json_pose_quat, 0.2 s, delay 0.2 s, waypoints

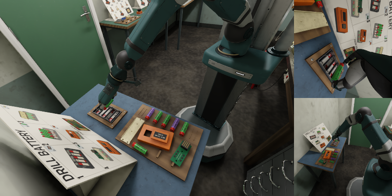R 681 -256 66, 6 -50 -86, 96 26 -9, 41, tips 16 8 125, 15 82 125, 6 45 63. Base. Camera 793 204 522, -42 -55 -72, -73 67 -8
{"arm": {"position": [0.681, -0.256, 0.066], "rotation": [0.179, 0.576, 0.775, -0.191], "gripper": 0.041, "thumb": [0.016, 0.008, 0.125], "index": [0.015, 0.082, 0.125], "middle": [0.006, 0.045, 0.063]}, "base": [0.000, 0.000, 0.000]}

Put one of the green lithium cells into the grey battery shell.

{"arm": {"position": [0.710, -0.299, 0.057], "rotation": [0.189, 0.569, 0.774, -0.205], "gripper": 0.026, "thumb": [0.017, 0.025, 0.123], "index": [0.016, 0.067, 0.123]}}
